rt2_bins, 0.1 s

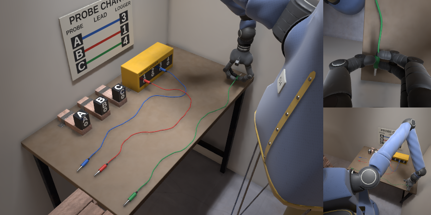R 115 -685 35, 1 0 -100, 88 -48 0, 5, tips 0 -15 157, 15 12 159, -15 13 159. Base. Camera 446 630 979, 3 -75 -66, -100 -5 1

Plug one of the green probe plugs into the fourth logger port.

0 148 124 131 128 127 154 255 128 128 128 128 128 128 128 128 128 128 128 128
